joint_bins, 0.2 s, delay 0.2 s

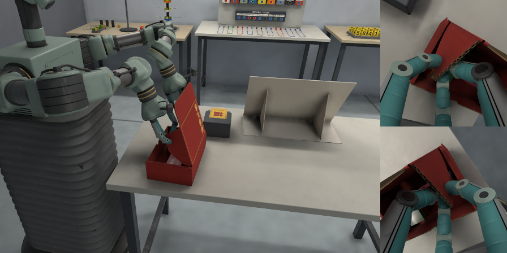R joints 107 28 -103 115 -132 95 35, 522 -96 954, 42 -2 -91, -82 -43 -37, 0, tips 0 -4 146, 9 5 146, -5 4 146. L joints 101 34 -95 117 -137 101 26, 524 126 954, 42 0 -91, 81 -45 37, 0, tips 0 5 145, 10 -5 146, -4 -4 145. Torso joints 297. Base. Camera 761 -867 1469, -19 84 -50, 98 22 1

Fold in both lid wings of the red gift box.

125 125 117 145 97 135 149 46 128 128 128 128 128 128 128 128 128 124 129 117 145 98 133 146 41 128 128 128 128 128 128 128 128 128 128 128 128 128
